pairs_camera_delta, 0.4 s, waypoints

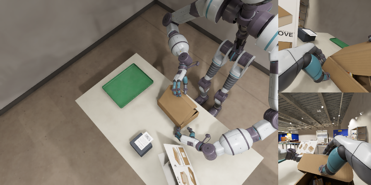R 298 4 1439, 15 97 17, -73 23 -64, 49, tips 22 22 154, 30 91 155, 6 92 155. L 322 267 1486, 0 -45 89, 99 -11 -5, 46, tips 21 -25 153, 30 -92 154, 6 -91 155. Base. Camera 2291, -10 -47 -88

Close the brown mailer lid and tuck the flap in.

R: position x=+14 y=+12 z=+36 rotation rx=-8.7 ry=-9.2 rz=+6.0 grip=-3 thumb thumb_x=-2 thumb_y=+1 thumb_z=-1 index index_x=+0 index_y=+0 index_z=+0 middle middle_x=+0 middle_y=-1 middle_z=-1 | L: position x=+0 y=+0 z=+0 rotation rx=+0.0 ry=+0.0 rz=+0.1 grip=+1 thumb thumb_x=+0 thumb_y=+0 thumb_z=+0 index index_x=+0 index_y=+0 index_z=+1 | base forward=+0 left=+0 turn_left=+0.0
